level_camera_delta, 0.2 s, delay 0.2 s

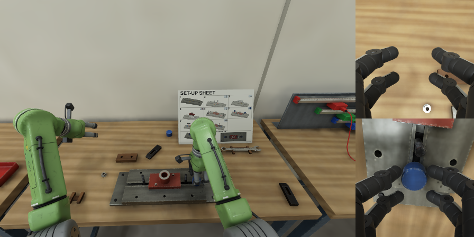R 81 579 397, 0 100 0, -17 0 99, 29, tips 19 -23 146, 18 23 147, -18 23 147, -18 -23 147. L -385 441 522, -1 71 71, 100 0 2, 39, tips 18 28 146, 18 -28 146, -18 -28 146, -18 28 146. Base. Camera 647, 0 58 81, 100 0 0

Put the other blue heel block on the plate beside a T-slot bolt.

R462447539525479506508t500496500i500504500m500504500r500496500 L500500500500500500501t500500500i500500500m500500500r500500500 B500500500
